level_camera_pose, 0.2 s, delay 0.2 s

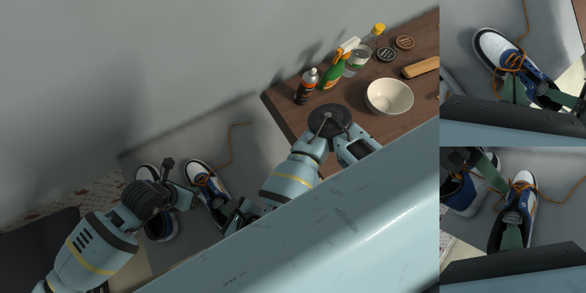R -66 660 37, -58 72 38, 54 0 84, 0. L -151 648 86, 36 91 20, 88 -27 -38, 3. Base. Camera 744, -11 94 33, 99 11 0
R483665259442572538554500584000 L462662272536591520588473462003 B500500500

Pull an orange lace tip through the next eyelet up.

L462662271537591520587473459006
